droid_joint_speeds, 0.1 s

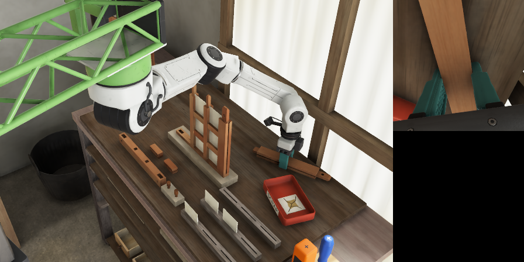R joints -14 81 123 58 -101 -57 37, 876 -159 872, 1 0 -100, 99 17 0, 36. Torso joints 546. Base. Camera -202 -682 1980, 58 50 -64, 65 -76 0

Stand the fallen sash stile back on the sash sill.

[0.00, -0.01, -0.01, -0.02, 0.00, -0.01, 0.02, 1.00, 0.000, 0.000, 0.000, 0.00]
